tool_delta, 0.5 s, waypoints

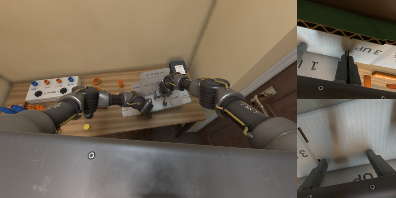R 94 817 460, -6 97 25, -97 0 -24, 86. L -46 801 411, -13 81 58, -97 0 -23, 2. Base. Head 4 62. Camera 834, 0 88 47, 100 0 0

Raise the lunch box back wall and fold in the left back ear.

R494415467479469504422 L509499515501503500498 B500500500 E500500
